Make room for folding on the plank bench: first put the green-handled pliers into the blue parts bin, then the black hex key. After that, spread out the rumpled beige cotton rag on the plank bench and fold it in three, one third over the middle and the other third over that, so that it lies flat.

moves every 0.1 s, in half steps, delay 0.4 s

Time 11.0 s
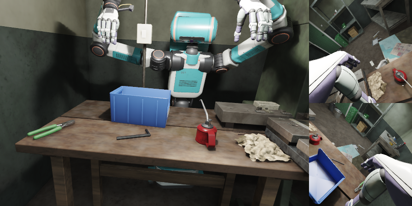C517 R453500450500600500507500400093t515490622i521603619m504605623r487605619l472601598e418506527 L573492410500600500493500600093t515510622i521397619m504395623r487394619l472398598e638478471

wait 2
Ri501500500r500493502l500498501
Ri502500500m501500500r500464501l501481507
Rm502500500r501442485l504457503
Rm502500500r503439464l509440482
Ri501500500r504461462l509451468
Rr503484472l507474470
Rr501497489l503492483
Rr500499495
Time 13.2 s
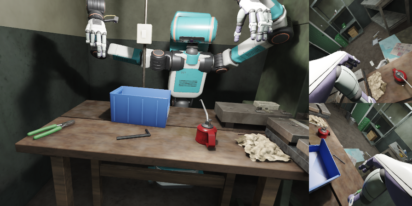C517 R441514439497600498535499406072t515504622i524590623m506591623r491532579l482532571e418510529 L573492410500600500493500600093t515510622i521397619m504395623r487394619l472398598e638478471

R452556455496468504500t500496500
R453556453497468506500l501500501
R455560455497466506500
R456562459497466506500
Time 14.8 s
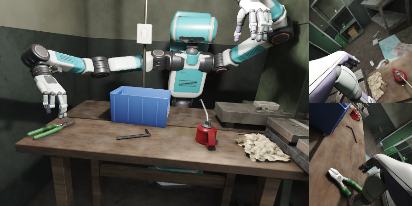C517 R409566406493599488586499449068t515506622i523589623m506589623r491531578l482532570e426533491 L573492410500600500493500600093t515510622i521397619m504395623r487394619l472398598e638478471

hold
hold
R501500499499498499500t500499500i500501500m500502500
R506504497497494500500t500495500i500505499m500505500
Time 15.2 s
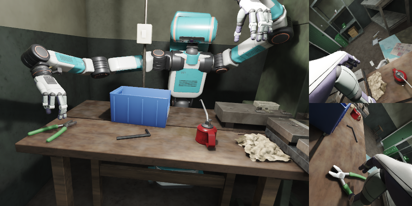C517 R409566406493599488586500449068t515506622i523589623m506589623r491531578l482532570e426533491 L573492410500600500493500600093t515510622i521397619m504395623r487394619l472398598e638478471

R512510493496488502500t500492500i500508498m500508500
R517516488496482502500t500489500i500510498m500510500
R517520488496480502500
R514520491496480504500
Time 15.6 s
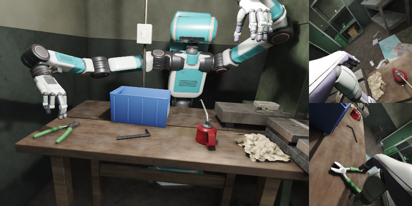C517 R409566406493599488586500449068t515506622i523589623m506589623r491531578l482532570e426533490 L573492410500600500493500600093t515510622i521397619m504395623r487394619l472398598e638478471

R511520494497488503500
R507520496499494501500
R504524496
R501526499
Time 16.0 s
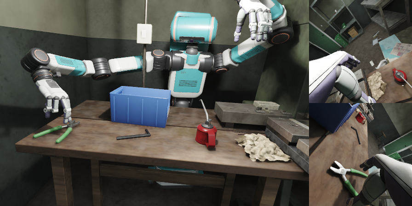C517 R412569403494598484592499460089t515495622i523599621m506600623r491531578l482532570e428535487 L573492410500600500493500600093t515510622i521397619m504395623r487394619l472398598e638478471

R501524501
R501518501
hold
R499502501
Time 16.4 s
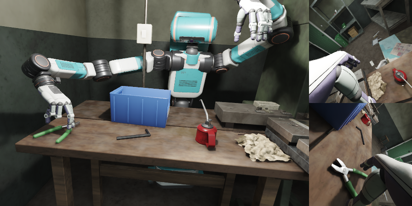C517 R414574402493598482594500466092t515494622i523600620m506601623r491531578l482532570e429537486 L573492410500600500493500600093t515510622i521397619m504395623r487394619l472398598e638478471

hold
hold
Rt500501500i500498501
Rt500504500i500496501
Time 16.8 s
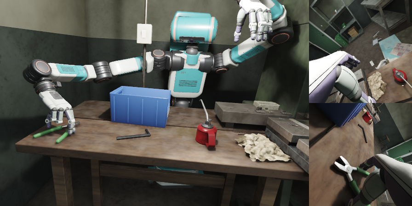C517 R414579402493598482594500466092t515494622i523600620m506601623r491531578l482532570e429538486 L573492410500600500493500600093t515510622i521397619m504395623r487394619l472398598e638478471

Ri500496501
Rt500504500i500496501
Rt500504500i500499501
Rt500504500i500499500
Rt500504500i500498501
Rt500504500
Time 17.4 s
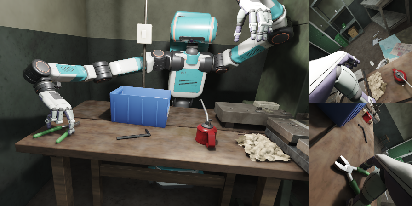C517 R414579402493598482594500466087t515497622i523596621m506602623r491531578l482532570e429538486 L573492410500600500493500600093t515510622i521397619m504395623r487394619l472398598e638478471

hold
Rt500503500i500503499
Rt500503500
hold
Rt500502500
Rt500502500
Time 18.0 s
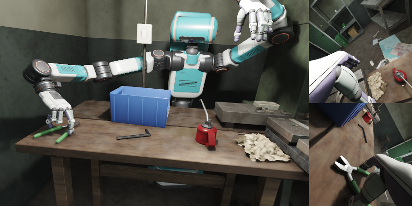C517 R414579402493598482594500466080t515503622i523595622m506602623r491531578l482532570e429538486 L573492410500600500493500600093t515510622i521397619m504395623r487394619l472398598e638478471

hold
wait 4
Rt500499500i500498500m500499500
Rt500507500i500495501m500494500r500499497l501499498
Rt500516499i500491502m500490501r500499496l501499496
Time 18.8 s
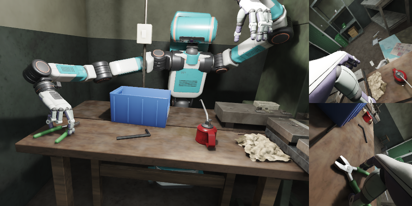C517 R414579402493598482594500466078t515506622i523598621m506601623r491531578l482532570e429538486 L573492410500600500493500600093t515510622i521397619m504395623r487394619l472398598e638478471

Rt501525496i500486502m500484500r500499496l502499496
Rt501520497r500499496l502499496
Rt501514497i499490501m500488499r500499496l502500496
Rt500508498i499490500m500490498r500499496l501499496
Rt500508498r500499496l501499496
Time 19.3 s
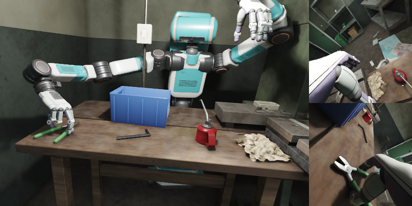C517 R414579402493598482594500466062t515516622i523591622m506595623r491531576l482531568e429538486 L573492410500600500493500600093t515510622i521397619m504395623r487394619l472398598e638478471

Rt501510497i500490500m500490499r500499496l501499496
Rt501513496i500490500r500499496
Rt501515496i500489500m500490499r500499496
Rt501517495i499487499m500488498r500499496l500501499
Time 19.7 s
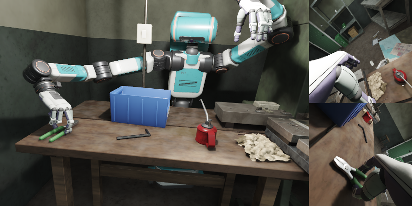C517 R414579402493598482594500466043t516526620i523583623m506586623r492529572l484530562e429538486 L573492410500600500493500600093t515510622i521397619m504395623r487394619l472398598e638478471

Rm500487498r500500496
Rl500501499
hold
hold
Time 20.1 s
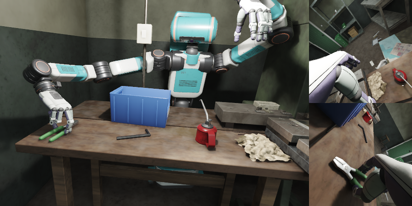C517 R414579402493598482594500466042t516526621i524582623m506585623r492528568l484530559e429538486 L573492410500600500493500600093t515510622i521397619m504395623r487394619l472398598e638478471

Rr500500497
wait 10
R500492500
R500484500
R500476500499500499500
R501472501
R501470501
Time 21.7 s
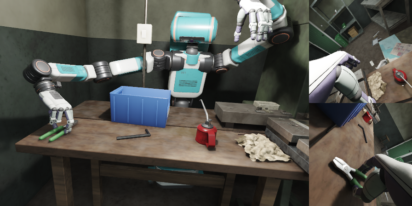C517 R414579402493598482594500466042t515526621i524581623m506584623r492528565l483531556e429538486 L573492410500600500493500600093t515510622i521397619m504395623r487394619l472398598e638478471

R500470500e499484499
R500470500e499484499
R501472501e499490499
R501476501e500492497
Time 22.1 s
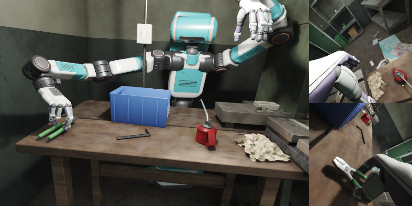C517 R414575402493598482594500466042t515525621i524580623m506583623r492528565l483531556e429537486 L573492410500600500493500600093t515510622i521397619m504395623r487394619l472398598e638478471

R500480500e501492496
R500488500
hold
hold
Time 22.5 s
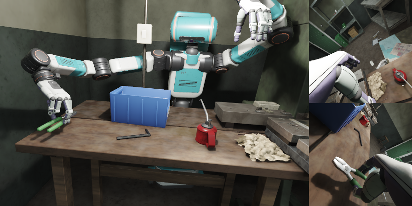C517 R414569402493598482594500466042t515525621i524580623m506583623r492528565l483531556e429534486 L573492410500600500493500600093t515510622i521397619m504395623r487394619l472398598e638478471

R501496501
hold
hold
R502488507503504500500
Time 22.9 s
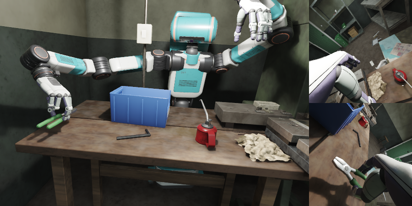C517 R414566402494598482594500466042t515525621i524580623m506583623r492528565l483531556e429533485 L573492410500600500493500600093t515510622i521397619m504395623r487394619l472398598e638478471

R505476515504508498500
R511460527507516498500
R518446536510524498500
R528438546513528498500
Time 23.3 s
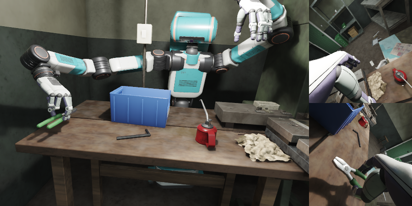C517 R414566402494598482594500466042t515525621i524580623m506583623r492528565l483531556e429533485 L573492410500600500493500600093t515510622i521397619m504395623r487394619l472398598e638478471

R538436553513530498500
R545440551513532495500
R552444549511534494500
R557448548511534494500
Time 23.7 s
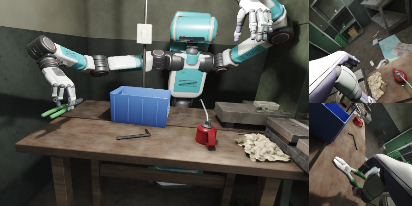C517 R417557409492599490588502453042t515525621i524580623m506583623r492528565l483531556e425531493 L573492410500600500493500600093t515510622i521397619m504395623r487394619l472398598e638478471

R558454546512534493500i499490499m499490498r500501498
R562458542512532493500
R564462540511532494500
R565466539512534493500
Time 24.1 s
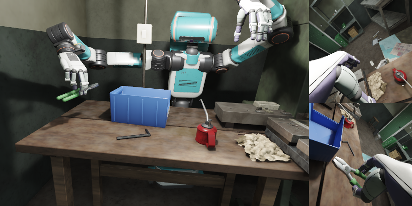C517 R428544420493600501574506433042t515525621i524580623m506583623r492528565l483531556e419524507 L573492410500600500493500600093t515510622i521397619m504395623r487394619l472398598e638478471

R566468535514534494500
R566472529515532492500
R567474525517530491500
R567478522518530492500
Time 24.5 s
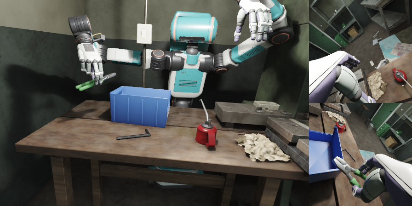C517 R440537429498600509558509419042t515525621i523580623m505583623r492529564l483531556e418517517 L573492410500600500493500600093t515510622i521397619m504395623r487394619l472398598e638478471

R568482518521528492500
R568486512522528494500e512530432
R568494506522526494500e519526427
R574510503524524498500e523526426
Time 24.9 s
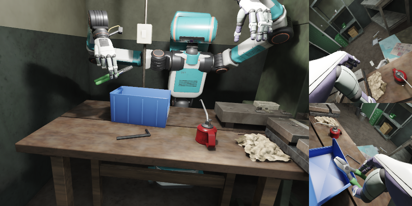C517 R455531436507598520537516408042t515525621i523580623m505583623r492529564l483531556e418517517 L573492410500600500493500600093t515510622i521397619m504395623r487394619l472398598e638478471

R577530503524522503500
R568552509515518514500e521514451
R556572517504512525500e511504477
R540578521497508530500
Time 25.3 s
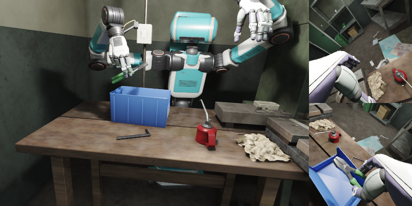C517 R473528440518592535516532407042t515525621i523580623m505583623r492529564l483531556e420523503 L573492410500600500493500600093t515510622i521397619m504395623r487394619l472398598e638478471

R526576519491506530500
R515574517488504527500
R509570514487504523500
R503564508488506519500
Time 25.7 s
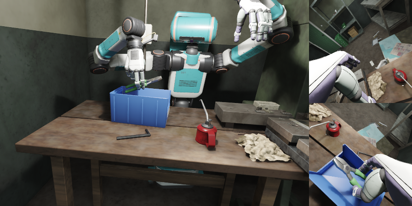C517 R486542442510591540499541409042t515525621i523581623m505583623r492529564l483531556e425527492 L573492410500600500493500600093t515510622i521397619m504395623r487394619l472398598e638478471

R499558504491506516500
R496552502492506512500
R494548500492506509500
R493542499493506504500
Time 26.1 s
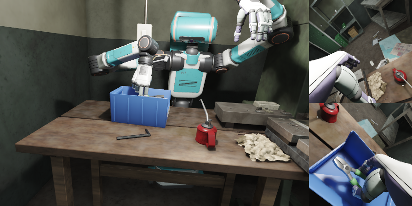C517 R489558445493594532488531406042t515525621i523580623m505583623r492529564l483531556e426530491 L573492410500600500493500600093t515510622i521397619m504395623r487394619l472398598e638478471

R491536497494504503500
R491526497494504503500t500517495m501490499
R496516499
R497506500
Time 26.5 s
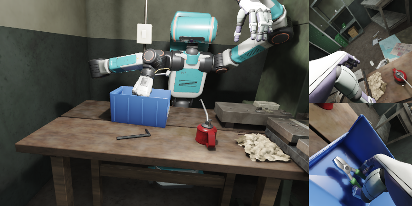C517 R487570445486595527481524405042t515525621i523580623m505583623r492529564l483531556e426534492 L573492410500600500493500600093t515510622i521397619m504395623r487394619l472398598e638478471

Rt501521494i500487499m500487498
R500498500
hold
Rt501516496i499491500m500491499
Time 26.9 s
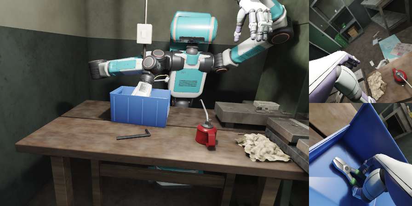C517 R486576444486596524479521405042t515525621i523580623m506583623r492529564l483531556e425536494 L573492410500600500493500600093t515510622i521397619m504395623r487394619l472398598e638478471

Rt500506499i499497500m500497500r500500499
Rt500500499i500501500m500501500r500500499l499500500
Ri500501500r499500500l499500500
Rt500500499i500501500m500501500r499500500l501500500
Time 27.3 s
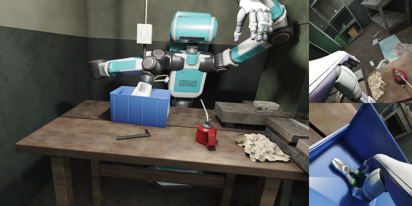C517 R486576444486596524479521405042t515524622i524579623m507582623r492529564l483531556e425536494 L573492410500600500493500600093t515510622i521397619m504395623r487394619l472398598e638478471

Rt500498500i500502500m500502500r500500501l501500501
Rt500490501i500505500m500505500r500501505l500500502
Rt500488501i500505500m500506500r500501506l500501507
Rm500503500l500501511
Rr499502508l500501510
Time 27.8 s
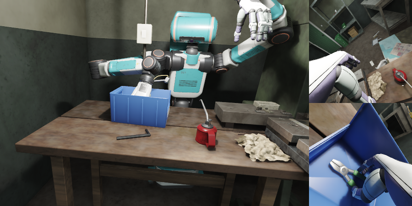C517 R486576444486596524479521405044t515524621i524581623m507584623r492529564l482531556e425536494 L573492410500600500493500600093t515510622i521397619m504395623r487394619l472398598e638478471

Rm500498500r499501503
Ri499500500m500497500r499501503l500501502
Rr500500502l500501502
R504490501501500499500m500497500l500501502
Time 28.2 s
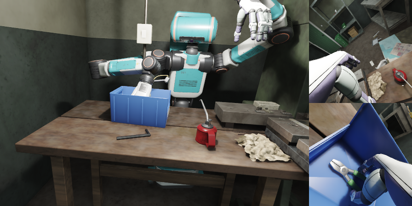C517 R486576444486596524479521405060t515513622i524585623m507589623r492530570l483531563e425536494 L573492410500600500493500600093t515510622i521397619m504395623r487394619l472398598e638478471

R509476505504500498500r500500502
R511462505507498496500i500499500
R510450504510498490500l500500501
R506440503512500487500
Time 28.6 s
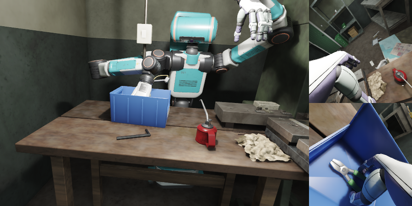C517 R486576444486596524479521405060t515511622i523586623m507586623r491531576l482532568e425536494 L573492410500600500493500600093t515510622i521397619m504395623r487394619l472398598e638478471

R501434499514500483500
R494426495515500478500l501500501
R486420492512500476500e493472507
R477414487506496473500e491472516
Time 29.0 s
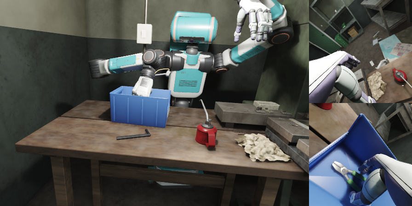C517 R488568445490595529481526406059t515511622i523585623m507585623r491531578l482532569e426534492 L573492410500600500493500600093t515510622i521397619m504395623r487394619l472398598e638478471

R471410481501490473500e491474519
R469426474490484482500
R475450465481480494500
R486480454480478503500
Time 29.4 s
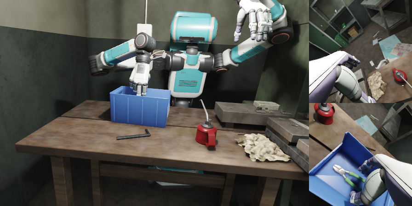C517 R487552445504592538486539409059t515511622i523585623m507585623r491531578l482532570e425529492 L573492410500600500493500600093t515510622i521397619m504395623r487394619l472398598e638478471

R498504446485480510500
R504516455492486512500
R505514472497492509500
R502508489
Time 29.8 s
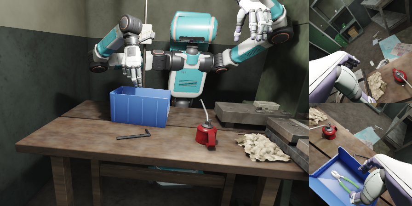C517 R482536439513593534502534406059t515511622i523585623m507585623r491531578l482532570e424525494 L573492410500600500493500600093t515510622i521397619m504395623r487394619l472398598e638478471

hold
hold
hold
R500498500e497492503
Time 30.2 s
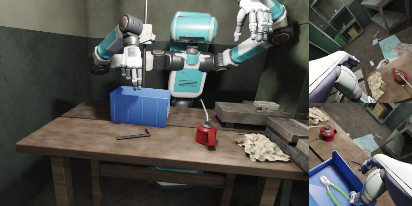C517 R481538429503596528510528404059t515511622i523585623m507585623r491531578l482532570e427528488 L573492410500600500493500600093t515510622i521397619m504395623r487394619l472398598e638478471

Re493480510
Re491470516
Re492472514
Re493476513
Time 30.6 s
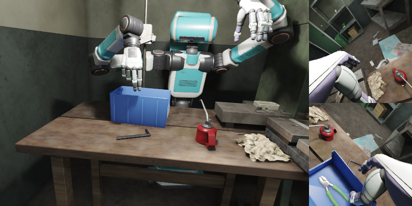C517 R482539428502596528511528404059t515511622i523585623m507585623r491531578l482532570e427528488 L573492410500600500493500600093t515510622i521397619m504395623r487394619l472398598e638478471

Re495478511
Re496480510
Re495482511
hold
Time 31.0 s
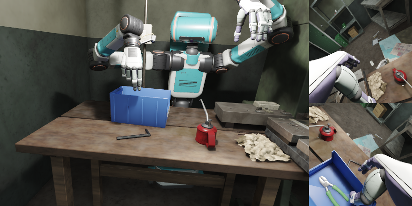C517 R482538428502596528510528404059t515511622i523585623m507585623r491531578l482532570e425523490 L573492410500600500493500600093t515510622i521397619m504395623r487394619l472398598e638478471

hold
hold
Rt500498500i500502500m499498499
Rt500493501i498507499m499486496
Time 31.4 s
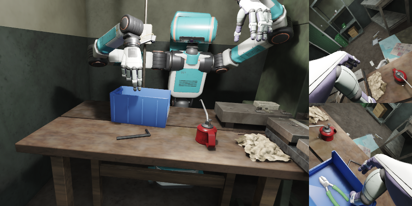C517 R482538428502596528510528404059t515511622i523585623m507585623r491531578l482532570e424518492 L573492410500600500493500600093t515510622i521397619m504395623r487394619l472398598e638478471

Rt500486500i495513497m498470488
Rt500483500i494516496m500460474
Rt500486499i494512496m501469474
hold
Rm501493490
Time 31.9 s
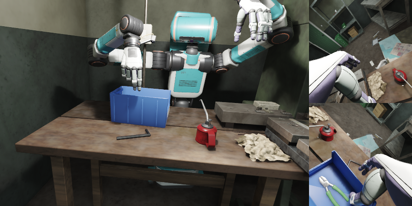C517 R482538428502596528510528404061t515507623i522589623m506576621r491531578l482532570e424518493 L573492410500600500493500600093t515510622i521397619m504395623r487394619l472398598e638478471

Rm500496493
Rt500501500i500499500m500497494
R501500499t500504500i500496501m500499496
R501502493t500508500i500494502
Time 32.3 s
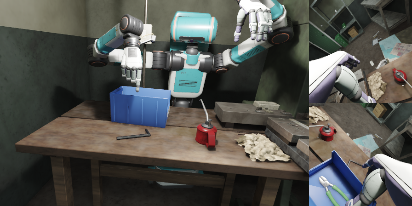C517 R482538428502596528510528404065t515491622i515603619m506540594r491531578l482532570e424518493 L573492410500600500493500600093t515510622i521397619m504395623r487394619l472398598e638478471

R501506484497498500500t500510500i500492503
R502510474t500510499i500491502
R505514466496498499500t500510494i500493501
R506516456496496499500t500511488i500492495
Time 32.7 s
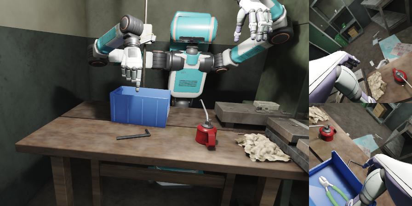C517 R482539428502596528510528404060t515493622i515601619m506536587r491531578l482532570e424518493 L573492410500600500493500600093t515510622i521397619m504395623r487394619l472398598e638478471

R504518449496496499500t501509487i500491489
R505522445493496499500t501510490i501490485
R505528445493496499500t501510493i501490488
R505532447493494499500t501510495i501490493
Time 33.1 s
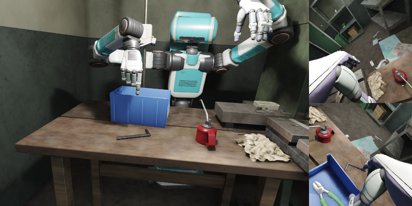C517 R482541422502597526512526404044t515505621i515592622m506536587r491531578l482532570e426519490 L573492410500600500493500600093t515510622i521397619m504395623r487394619l472398598e638478471

R504540455491494497500t501510497i501490498
R503546462491496497500t501505499i501494500e504510493
R502552469493496499500t501504500i501495500
R502556477493494499500i500495500
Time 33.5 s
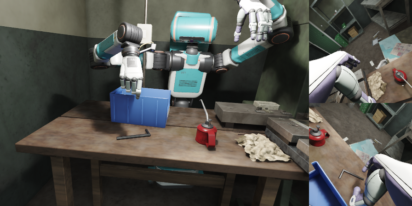C517 R484547409502597522516521404023t516519606i516578606m506536587r491531578l482532570e429521484 L573492410500600500493500600093t515510622i521397619m504395623r487394619l472398598e638478471

R501558487493496499500t500501500
R498554493493496499500t500502500
R501546496494496497500t500500499i501497498r500500499
R501538499496498499500t500499500i500500499
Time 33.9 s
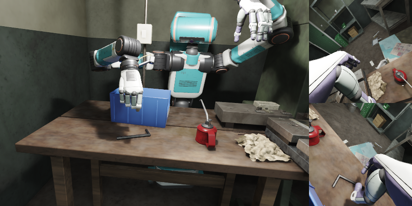C517 R484556401503598518520517403012t517526604i517570606m506536587r491531578l482532570e430524481 L573492410500600500493500600093t515510622i521397619m504395623r487394619l472398598e638478471

R500526500t499500500
R500516500499500499500t500501500
R500508500
hold
